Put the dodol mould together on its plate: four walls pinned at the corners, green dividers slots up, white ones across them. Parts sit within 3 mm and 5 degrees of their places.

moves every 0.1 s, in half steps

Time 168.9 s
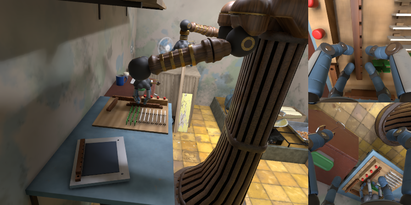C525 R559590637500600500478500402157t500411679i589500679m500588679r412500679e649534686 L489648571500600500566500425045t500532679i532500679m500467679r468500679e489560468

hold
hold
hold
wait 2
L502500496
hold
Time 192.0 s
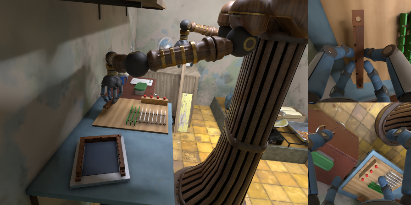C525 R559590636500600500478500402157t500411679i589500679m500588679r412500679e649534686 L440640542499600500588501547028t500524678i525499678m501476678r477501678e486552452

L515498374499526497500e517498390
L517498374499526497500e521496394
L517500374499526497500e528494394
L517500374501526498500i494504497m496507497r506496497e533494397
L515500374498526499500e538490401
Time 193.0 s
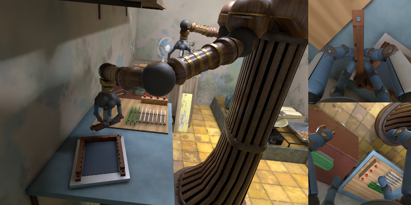C525 R559590636500600500478500402157t500411679i589500679m500588679r412500679e650534686 L448640477499600500600501502028t500524678i525499678m501476678r477501678e507546394

L516498376501524498500e557480429
L516498376498524499500e559482434
L516500376498526499500e558482440
L516500376500526500500e562480442
L516498376500524500500e562478446
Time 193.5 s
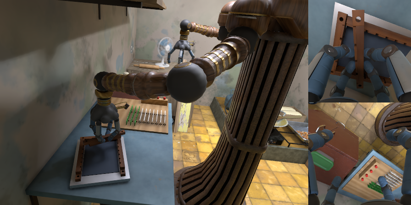C525 R559590636500600500478500402157t500411679i589500679m500588679r412500679e649534686 L452641443499600501597501477028t500524678i525499678m501476678r476501678e525541374

L518498377498524499500e562482452
L518498377498526499500e559482458
L515500378498526499500e557486463
L515504384498524499500e549492471
L514510397500520500500e543494477
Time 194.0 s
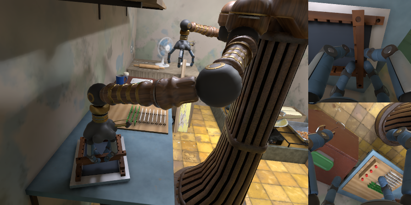C525 R559590636500600500478500402157t500411679i589500679m500588679r412500679e649534686 L456642407500600500588500453028t500524678i525499678m501476678r476501678e542537362

L511518424500514500500
L507528459498508499500
L504526486
hold
hold
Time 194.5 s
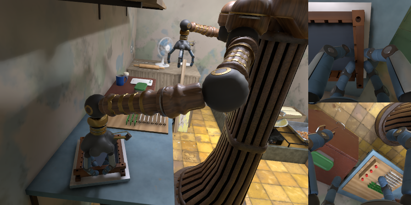C525 R558590636500600500478500402157t500411679i589500679m500588679r412500679e649534686 L457647399501600500586500448028t500524678i525499678m501476678r476501678e546539361

hold
hold
hold
L502500501500502500500
L502504501501504503500
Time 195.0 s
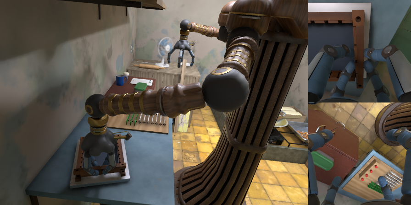C525 R559590636500600500478500402157t500411679i589500679m500588679r412500679e649534686 L457647399500600500585500448028t500524678i525499678m501476678r476501678e546539361

L504506500501504503500
L504506500
L504506502
L502506501
L502508501
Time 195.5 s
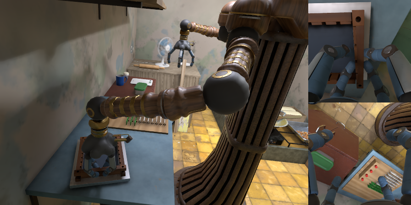C525 R559590636500600500478500402157t500411679i589500679m500588679r412500679e649534686 L457649399499600500584501446028t500524678i525499678m501476678r476501678e547540361

L502508501
L503508499
L503508499
L502510501
L500506504
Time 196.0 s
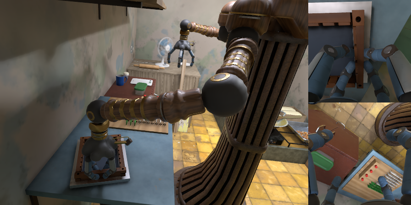C525 R559590636500600500478500402157t500411679i589500679m500588679r412500679e649534686 L457653399500600500584501446028t500524678i525499678m501476678r476501678e547542361

L499502506
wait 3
Lt500497499i497503499m497504499r503497499
Lt500501500i499500500m500501500r501500500
Li501500500m500499500r499500500
Lt500502500i502500500m500498500r498500500
Lt500502500i502501500m499497500r497499500
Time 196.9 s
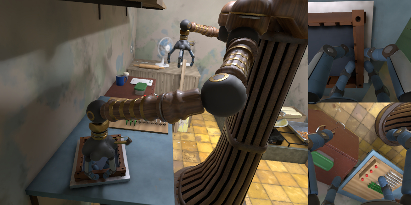C525 R559590636500600500478500402157t500411679i589500679m500588679r412500679e649534686 L457653400499600500584501446032t500526679i527498678m502474679r475502678e546543362

Lt500503500i503501500m499497500r497499500
Lt500506500i506501500m499495500r495499500
Lt500505500r495499500
Li503501500
Li500501500
